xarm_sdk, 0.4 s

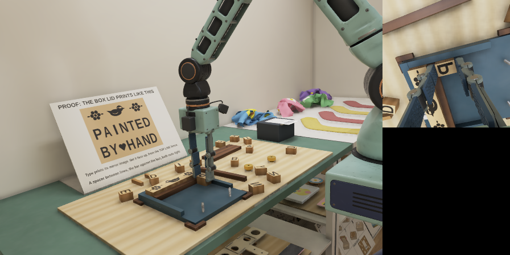R 454 129 58, 0 0 -100, -100 -1 0, 37. Base. Camera -134 728 379, 70 -68 -22, -71 -70 -8
arm.set_servo_cartesian([453.8, 129.0, 57.9, 179.9, 0.0, -89.5])
arm.set_gripper_position(228)
base.move(0.0, 0.0, 0.0)

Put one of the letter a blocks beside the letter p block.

arm.set_servo_cartesian([454.7, 128.0, 74.4, 179.9, 0.0, -89.6])
base.move(-0.2, 0.1, 0.0)
